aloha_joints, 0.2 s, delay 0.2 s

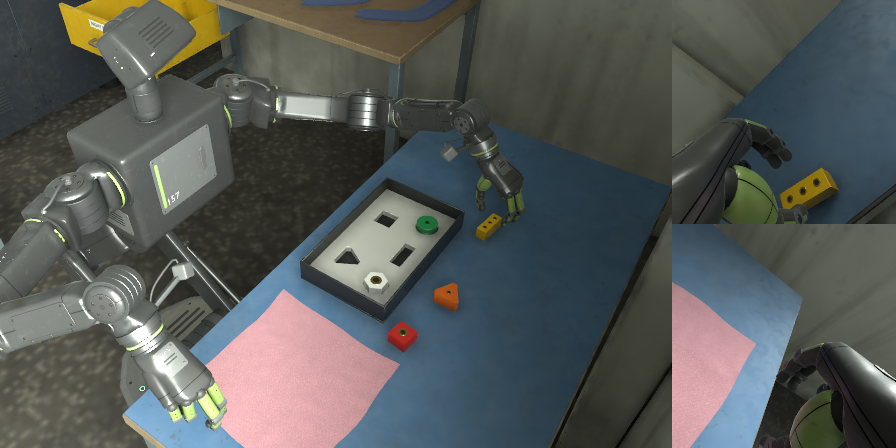R joints 92 73 -68 106 -105 83 -145, 490 -368 141, 0 0 -100, 100 -5 0, 57, tips 15 11 124, 24 82 125, 6 83 125, -10 40 66, -22 39 59. L joints 73 44 -46 63 62 -75 0, 651 376 61, 0 1 -100, -99 14 0, 47, tips 15 -17 124, 23 -79 125, 6 -79 125, -10 -41 65, -21 -39 59. Torso joints 302. Base. Camera 945 -641 983, -42 59 -69, 82 58 0
[1.282, 0.763, -0.795, 1.091, 1.079, -1.310, 0.005, 0.49, 0.015, -0.017, 0.124, 0.023, -0.079, 0.125, 0.006, -0.079, 0.125, -0.010, -0.041, 0.065, -0.021, -0.039, 0.059, 1.611, 1.269, -1.194, 1.858, -1.826, 1.441, -2.526, 0.59, 0.015, 0.011, 0.124, 0.024, 0.082, 0.125, 0.006, 0.083, 0.125, -0.010, 0.040, 0.066, -0.022, 0.039, 0.059, 0.302, 0.000, 0.000, 0.000]

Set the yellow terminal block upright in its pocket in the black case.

[1.221, 0.774, -0.791, 1.110, 1.074, -1.261, 0.009, 0.31, 0.016, -0.032, 0.122, 0.023, -0.070, 0.124, 0.006, -0.071, 0.124, -0.010, -0.041, 0.064, -0.021, -0.039, 0.058, 1.611, 1.269, -1.194, 1.858, -1.826, 1.442, -2.525, 0.59, 0.015, 0.010, 0.124, 0.024, 0.083, 0.125, 0.006, 0.083, 0.125, -0.010, 0.040, 0.065, -0.021, 0.039, 0.059, 0.303, 0.000, 0.000, 0.000]
